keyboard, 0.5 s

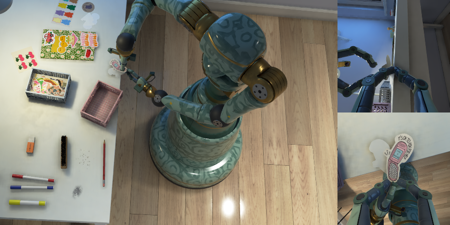R 4 1633 889, 0 100 -2, 25 2 97, 9, tips 0 -11 96, 0 10 96. L 15 1668 889, -76 0 65, 0 100 0, 0, tips 0 4 96, 0 -2 95. Camera 1669, 10 91 39, 99 -11 0

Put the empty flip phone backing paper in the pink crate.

R> d3 f1 w8 k14 e5 j7 x9 thumb 0 -6 4 index 0 10 7
